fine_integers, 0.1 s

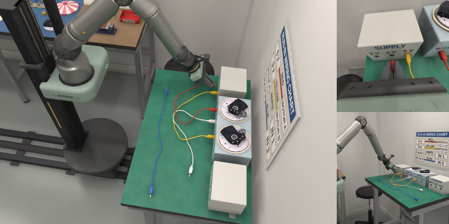R 671 69 52, 68 0 -73, 0 -100 0, 12. Camera 616 -885 1042, -9 60 -79, 99 16 0
67101,6868,5185,-29180,-48,-11556,1171

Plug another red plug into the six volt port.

67150,6967,4989,-29239,-16,-11511,0
